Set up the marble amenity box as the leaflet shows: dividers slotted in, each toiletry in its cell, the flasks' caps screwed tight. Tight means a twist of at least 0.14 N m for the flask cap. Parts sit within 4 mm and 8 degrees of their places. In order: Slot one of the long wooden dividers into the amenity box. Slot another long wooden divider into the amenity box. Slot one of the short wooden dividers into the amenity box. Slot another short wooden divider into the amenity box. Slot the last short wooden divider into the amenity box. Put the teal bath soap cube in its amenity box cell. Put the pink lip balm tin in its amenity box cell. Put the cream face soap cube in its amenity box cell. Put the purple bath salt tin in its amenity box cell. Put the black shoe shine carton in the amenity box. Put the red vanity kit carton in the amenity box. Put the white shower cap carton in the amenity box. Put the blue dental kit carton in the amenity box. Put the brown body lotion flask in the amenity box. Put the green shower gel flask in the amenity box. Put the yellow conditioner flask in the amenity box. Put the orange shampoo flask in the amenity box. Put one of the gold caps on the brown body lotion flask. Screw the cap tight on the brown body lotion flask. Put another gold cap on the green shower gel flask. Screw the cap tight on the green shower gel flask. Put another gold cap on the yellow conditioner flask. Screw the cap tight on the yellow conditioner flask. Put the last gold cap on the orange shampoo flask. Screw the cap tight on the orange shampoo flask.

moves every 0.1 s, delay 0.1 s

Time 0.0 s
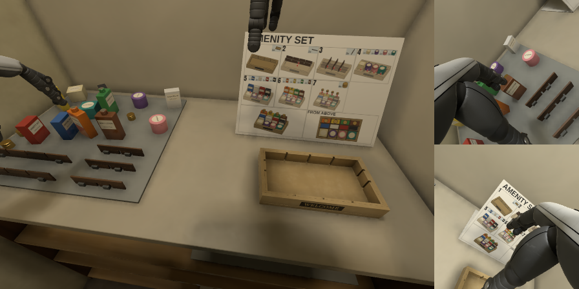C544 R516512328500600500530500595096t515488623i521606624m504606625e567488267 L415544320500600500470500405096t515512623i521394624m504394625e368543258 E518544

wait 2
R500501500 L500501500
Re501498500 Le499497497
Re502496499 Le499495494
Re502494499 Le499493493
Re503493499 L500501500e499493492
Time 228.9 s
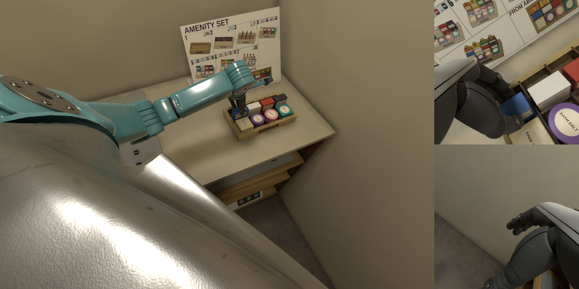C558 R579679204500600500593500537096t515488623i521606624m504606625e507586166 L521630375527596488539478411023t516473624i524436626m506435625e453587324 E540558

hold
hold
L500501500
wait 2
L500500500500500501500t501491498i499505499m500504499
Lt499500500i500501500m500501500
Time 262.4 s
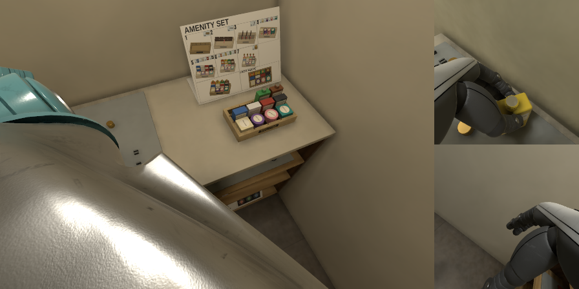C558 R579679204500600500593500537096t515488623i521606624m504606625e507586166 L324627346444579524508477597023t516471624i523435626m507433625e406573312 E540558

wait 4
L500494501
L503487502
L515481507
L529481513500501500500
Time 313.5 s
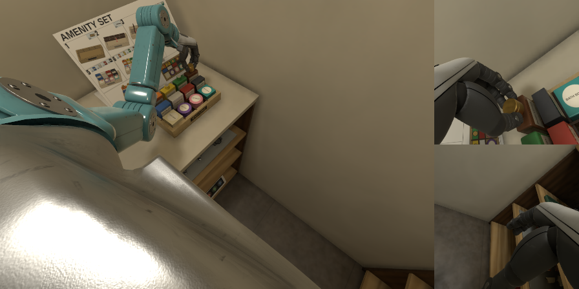C558 R577679202500600500593500537096t515488623i521606624m504606625e513584156 L473606409499600500432499426017t517469624i524436625m505437624e447583327 E540558

L499500501499551499500
L499499501499545499500t500478492i498512496
L499499501499540500500
L499499501499533500500
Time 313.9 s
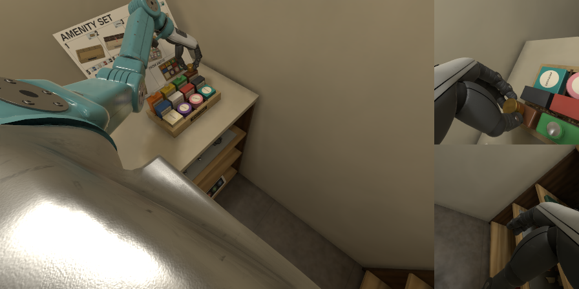C558 R577679202500600500593500537096t515488623i521606624m504606625e513584156 L473606409499600500401499484017t516469624i524436625m505438624e445567339 E540558

L499499500500519500500
hold
hold
L499500500500500500500
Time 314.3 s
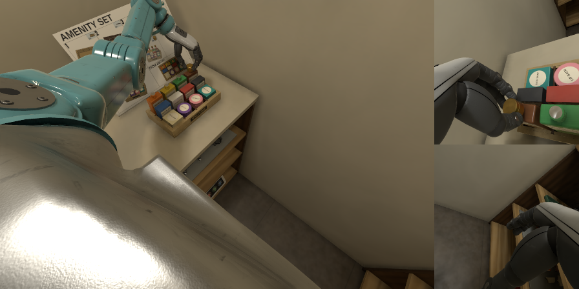C558 R577679202500600500593500537096t515488623i521606624m504606625e513584156 L473606409500600500400500500017t516469624i524436625m505438624e447560343 E540558

hold
Lt499478492m501510497
L500499500
hold
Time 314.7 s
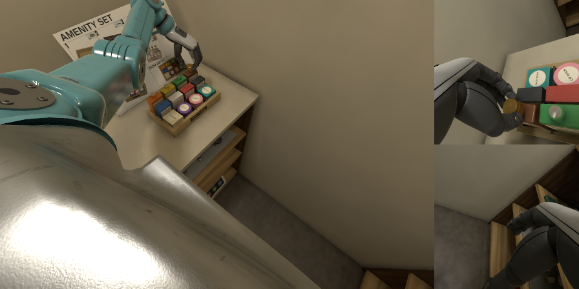C558 R577679202500600500593500537096t515488623i521606624m504606625e513584156 L473606409500600500400500501017t516469624i524436625m507437625e447560343 E540558

Lt499485495i498508497m500507497
L500500500500497500500t500496499i500502499m499502499
L500500500500491501500t500501500i500499500m499500500
L500500500500477501500t500501500i500499500m500499500
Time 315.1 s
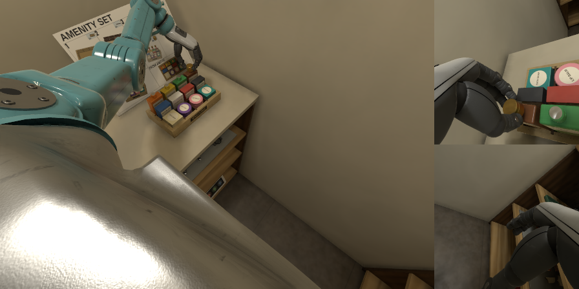C558 R577679202500600500593500537096t515488623i521606624m504606625e513584156 L473606409500600500400500495020t515471624i524435625m506436625e446562341 E540558

L500500500500464500500t501501499i500498500m500498499e494543475
L500500500500455500500t501501499i500497500m500497499
L500500500500450500500t501502500i500497500
L501500500501447500500
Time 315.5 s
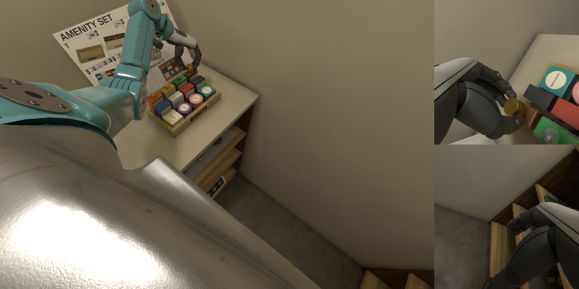C558 R577679202500600500593500537096t515488623i521606624m504606625e513584156 L473606409499600499421499439025t516473623i524432625m506433624e445579330 E540558

L501500500501446499500t500501500i499500500e519528475
L501499500500446500500t499501500m500499500
L501500500500446500500m500499501
L501500500501446500500t499501501
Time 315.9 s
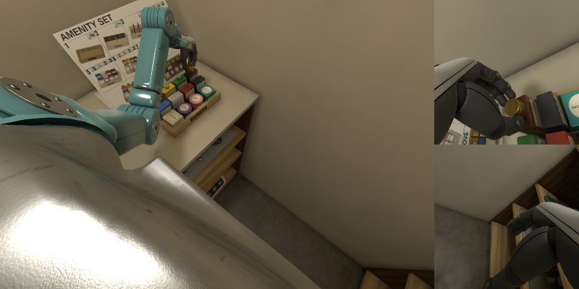C558 R577679202500600500593500537096t515488623i521606624m504606625e513584156 L473606409500600499486499401027t515474624i523432625m506432625e454588322 E540558

L501500500500446501500
L502499501500446501500
L502499501500447501500
L502499500500447501500
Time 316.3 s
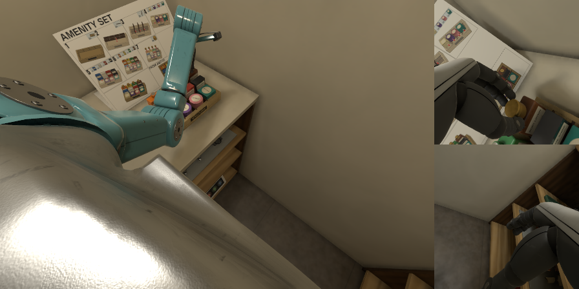C558 R577679202500600500593500537096t515488623i521606624m504606625e513584156 L473606409501600500559500419028t515475625i523432625m506432625e470585323 E540558

L502499500500446501500
L502499500500450501500
L501499501499456501500
L501499500499462501500
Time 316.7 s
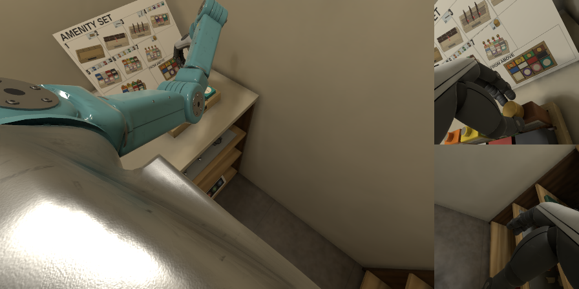C558 R577679202500600500593500537096t515488623i521606624m504606625e513584156 L473606409500600500598500478028t515475625i523432625m506432625e480569333 E540558

L500499500500476501500
hold
L500500500
hold
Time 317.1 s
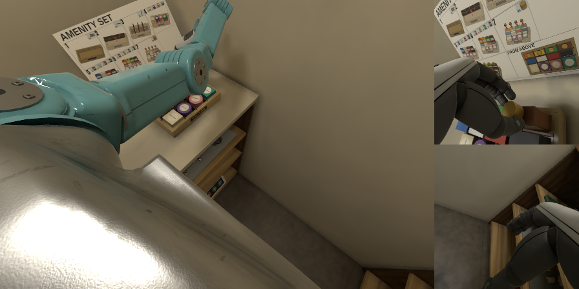C558 R577679202500600500593500537096t515488623i521606624m504606625e513584156 L473606409499600500600501499028t515475625i523432625m506432625e481560338 E540558

hold
L501500499500502500500t500494500i500503501m500505500
L501500499500505500500
L502500499500511500500t500494500i500505500m500506500
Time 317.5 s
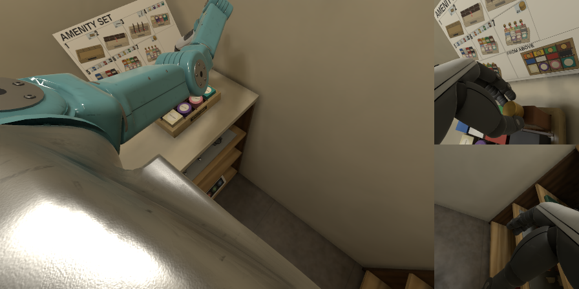C558 R577679202500600500593500537096t515488623i521606624m504606625e513584156 L474606409499600500600501496022t515472625i523434626m506435626e482562337 E540558

L502500499500518500500t500495499i500503499m500502499
L501500499500531499500t501486496i500506498m500507497
L499501499500543499500t502477492i499509497m500511495
L499500499500550500500t501477491i499510496m500512494e475542475
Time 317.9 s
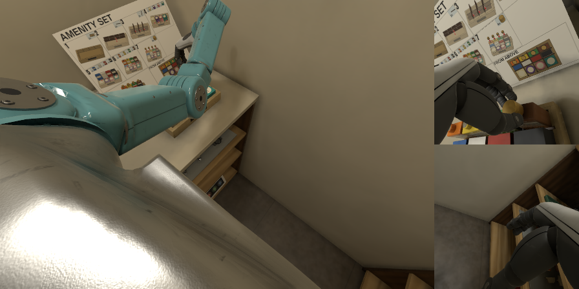C558 R577679201500600500593500537096t515488623i521606624m504606625e513584156 L474606409500600500590500455018t516469624i524437625m506436625e479576328 E540558

L499500499500551501500t501475490i498512496m499514494
L499500500500551500500
L499500500499551500500
L499499500499552500500
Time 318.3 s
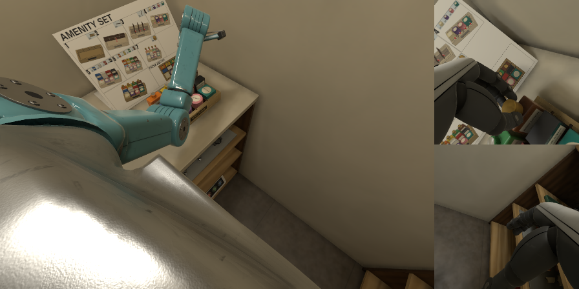C558 R577679202500600500593500537096t515488623i521606624m504606625e513584156 L474606408499600500536500407017t516468624i524437625m506436625e466588321 E540558

L499499501500552499500
L499499501500551499500
L498500501499551499500
L498500501499551499500t500477491
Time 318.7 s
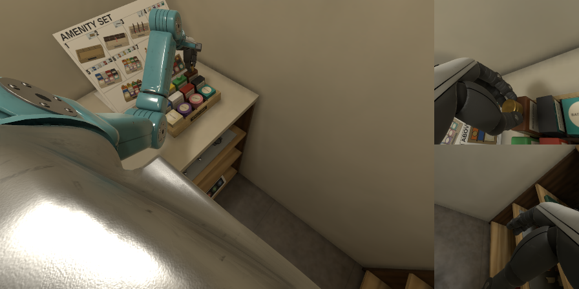C558 R577679202500600500593500537096t515488623i521606624m504606625e513584156 L474606408498600500464499407017t516468624i524437625m505436625e452588323 E540558

L498500501499551499500
L499500501499552499500
L499500501499551499500
L499499502499546499500
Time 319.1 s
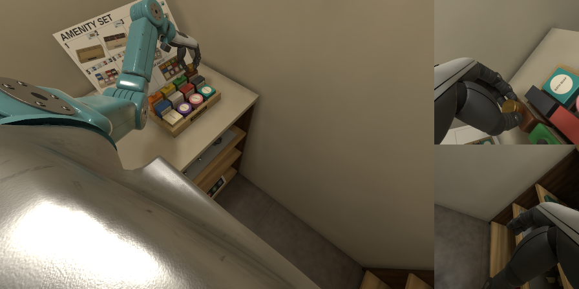C558 R577679202500600500593500537096t515488623i521606624m504606625e513584156 L474606408499600501410499456017t516468624i524437625m505436625e444576333 E540558

L499500502499541499500
L499500501499533499500
L499499500499518500500
hold
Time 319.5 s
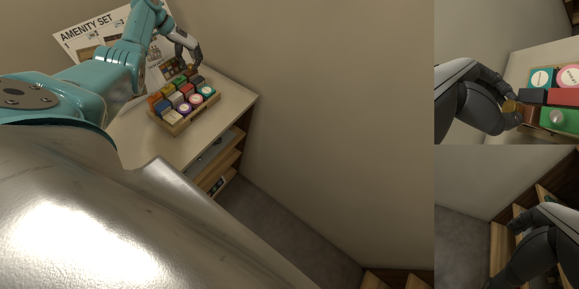C558 R577679201500600500593500537096t515488623i521606624m504606625e513584156 L474606409500600499400500500017t516468624i524437625m505436625e447560343 E540558

Lt498482494i499509498m500511496
L499500500501500500500t498484495i499508498m501510497
hold
Lt499485495i499507498m500510496
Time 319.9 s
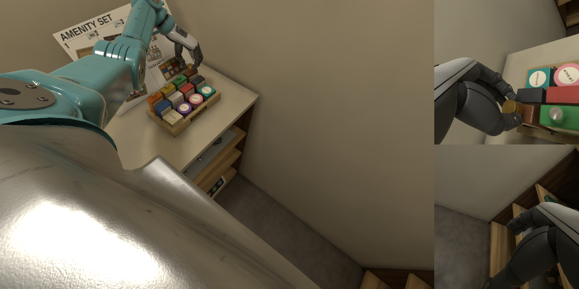C558 R577679202500600500593500537096t515488623i521606624m504606625e513584156 L473606409500600500400500500018t515469624i524438625m507436626e447560343 E540558

L500500500t499487496i499505498m499508496
L500500500500498500500t500495499i499502500m500503499
L500500500500495500500t501500500i500499500m500499500
L500500500500483500500t500501500i500499500m500499500
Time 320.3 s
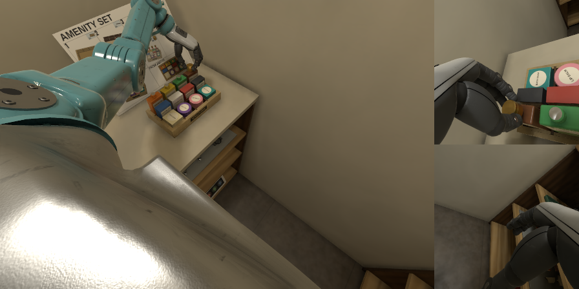C558 R577679202500600500593500537096t515488623i521606624m504606625e513584156 L473606409500600500400500497020t515471625i524437625m507435626e446562342 E540558

L500500500500468500500t500501500i500498500m500498500e492539477
L500500500500458500500t500502500i500497500m500498500
L500500500500452500500t501503500i500496500m500496500
L501500500500448500500t501504500i500496500m500497500e507536471
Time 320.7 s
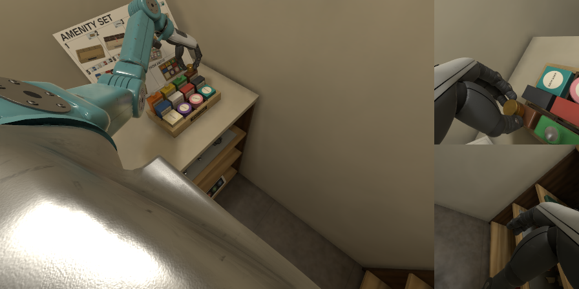C558 R577679202500600500593500537096t515488623i521606624m504606625e513584156 L473606409499600500416499445025t515473625i524433625m507432626e444578331 E540558

L501500500500446500500i500498500
L501500500501446500500t500501500
L501500500501446500500m500501500
L501500500500446500500
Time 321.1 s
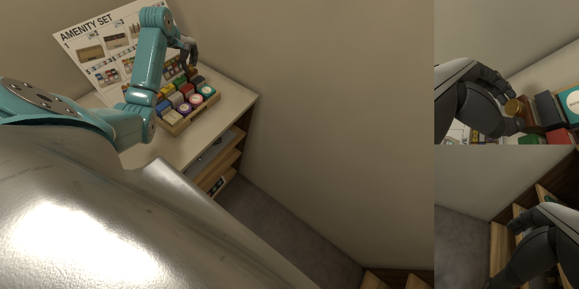C558 R577679202500600500593500537096t515488623i521606624m504606625e513584156 L473607409500600500479500402030t515476625i524431625m507430626e452588322 E540558

L501499500500446500500
L501499500500446501500
L502500500500447501500
L502500500500447501500
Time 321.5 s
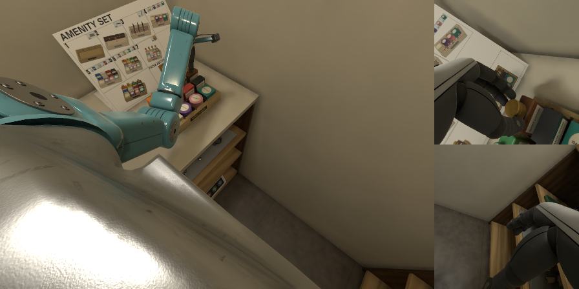C558 R577679202500600500593500537096t515488623i521606624m504606625e513584156 L473606409501600500553499415029t515476625i524431625m507431626e467586323 E540558

L502500500500446501500
L501499500500448501500
L501498500499454501500
L501499501499458501500
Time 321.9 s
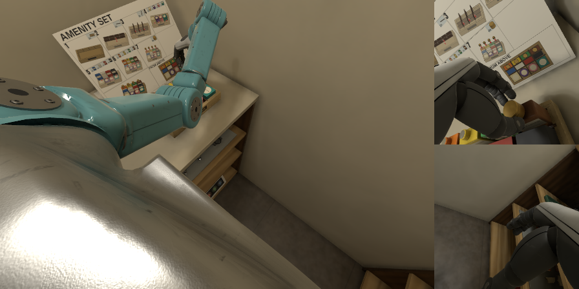C558 R577679202500600500593500537096t515488623i521606624m504606625e513584156 L473607409501600500596500472029t515476625i524431625m507431626e479572331 E540558

L501499500500470501500
L501499499500486501500
R500500500
hold
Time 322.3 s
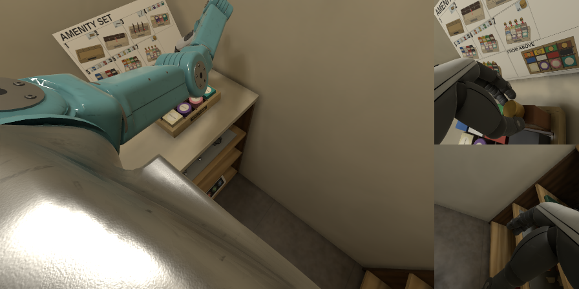C558 R577679202500600500593500537096t515488623i521606624m504606625e513584156 L474606408499600500600501499029t515476625i524431625m507431626e481561337 E540558

hold
L500500501500502500500t500496500i500503500m500504500
L500500500500505500500t500494500i500505500m500506500
L501500500500510500500t500494500m500506500
L501500500500517500500t500497499m500502499
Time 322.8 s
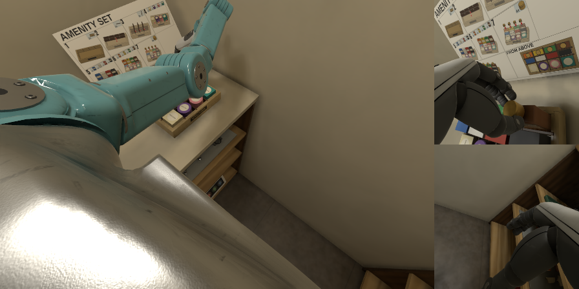C558 R577679202500600500593500537096t515488623i521606624m504606625e513584156 L474606409499600500600501494022t515472625i524435625m507435626e481564336 E540558

L501501500500531500500t500490497i499503499m500505497
L500501500500544499500t501481494i498508498m499509496
L500500499500550500500t502475491i498511496m499513495
L500500499500552500500
